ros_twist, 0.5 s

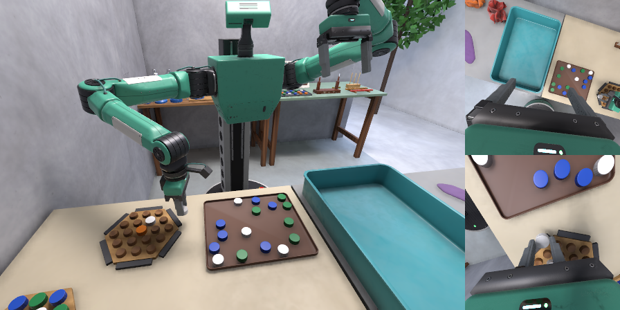R 563 -394 847, -1 1 -100, 95 -31 -1, 30. L 620 58 1230, 39 1 -92, -4 -100 -3, 110. Base. Camera 1081 -391 1313, -83 26 -50, 30 95 -1

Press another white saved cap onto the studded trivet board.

right_twist: {linear: {x: -0.044, y: -0.212, z: -0.009}, angular: {x: -0.01, y: -0.01, z: -0.38}}
right_gripper: {position: 0.000}
left_twist: {linear: {x: 0.000, y: 0.000, z: 0.000}, angular: {x: 0.00, y: 0.00, z: 0.00}}
left_gripper: {position: 0.110}
cmd_vel: {linear: {x: 0.000, y: 0.000}, angular: {z: 0.000}}
